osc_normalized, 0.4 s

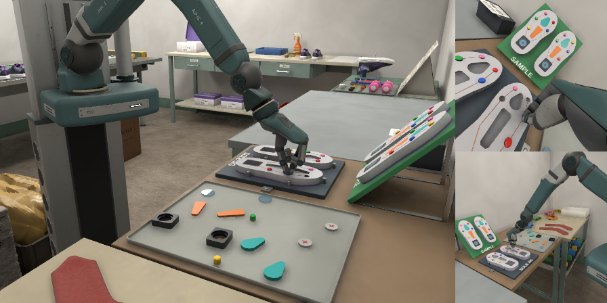R 609 276 46, -1 0 -100, 91 42 -1, 0, tips 15 40 124, 17 50 125, 7 44 71. Camera 1171 -352 388, -74 58 -34, 62 79 0

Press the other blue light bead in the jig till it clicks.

[0.002, -0.005, 0.069, -0.004, 0.002, -0.001, 1.00, -0.001, -0.044, 0.015, -0.006, 0.047, 0.016, 0.000, 0.000, -0.006]
